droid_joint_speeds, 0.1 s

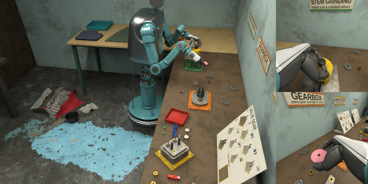R joints 18 13 0 132 -7 -92 80, 517 -302 195, 63 31 -71, 43 -90 -1, 34, tips 15 13 124, 14 79 125, 6 45 62. L joints 28 3 -44 129 -12 -96 85, 455 -10 185, 31 -58 -75, -88 -47 0, 12, tips 17 -28 106, 17 -65 107, 6 -44 74. Torso joints 307. Base. Camera 458 -1973 1086, -23 78 -58, 97 24 -5

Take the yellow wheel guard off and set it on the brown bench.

[0.00, 0.00, 0.00, 0.00, 0.00, 0.00, 0.00, 0.80, 0.000, 0.000, 0.000, 0.000, 0.000, 0.000, 0.000, 0.000, 0.000, 0.00, 0.00, 0.00, 0.00, 0.00, 0.00, 0.00, 1.00, 0.005, -0.021, -0.008, 0.006, 0.020, -0.013, 0.000, 0.000, 0.000, 0.000, 0.000, 0.000, 0.00]
